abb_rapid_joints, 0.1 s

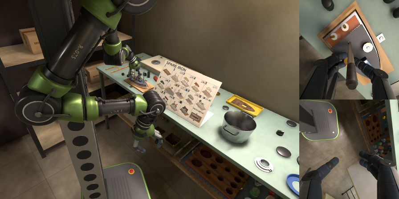R joints -3 -48 130 0 -104 1, 161 -216 152, 31 1 -95, 95 4 31, 49, tips 0 -34 146, 12 32 147, -12 32 147. L joints 68 1 79 40 -80 87, 287 550 56, -1 0 -100, 95 -30 -1, 11, tips 0 16 144, 12 -13 146, -12 -13 146. Torso joints 827. Base. Camera -29 -694 775, 28 76 -59, 95 -31 4
T_ROB_R: MoveAbsJ [-2.9,-48.2,130.2,0.2,-104.1,0.7], vmax, fine, tool0;
T_ROB_R: g_MoveTo 49.3;
T_ROB_R: Set_thumb [0.0,-33.9,145.8];
T_ROB_R: Set_index [11.5,32.5,146.7];
T_ROB_R: Set_middle [-11.5,32.5,146.7];
T_ROB_L: MoveAbsJ [68.0,1.3,79.0,40.2,-79.6,87.4], vmax, fine, tool0;
T_ROB_L: g_MoveTo 11.5;
T_ROB_L: Set_thumb [0.0,15.7,144.2];
T_ROB_L: Set_index [11.5,-12.5,146.2];
T_ROB_L: Set_middle [-11.5,-13.3,146.0];
Set_torso [827.0];
Set_base [0.0,0.0,0.0];

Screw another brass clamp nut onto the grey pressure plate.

T_ROB_R: MoveAbsJ [-2.8,-48.1,130.2,0.1,-104.1,0.6], vmax, fine, tool0;
T_ROB_R: g_MoveTo 49.5;
T_ROB_R: Set_thumb [0.0,-34.2,145.9];
T_ROB_R: Set_index [11.5,32.8,146.7];
T_ROB_R: Set_middle [-11.5,32.8,146.7];
T_ROB_L: MoveAbsJ [67.9,1.2,79.1,40.3,-79.1,88.3], vmax, fine, tool0;
T_ROB_L: g_MoveTo 0.0;
T_ROB_L: Set_thumb [0.0,13.6,143.2];
T_ROB_L: Set_index [11.5,-10.1,144.8];
T_ROB_L: Set_middle [-11.5,-11.4,145.0];
Set_base [-0.1,0.0,0.0];
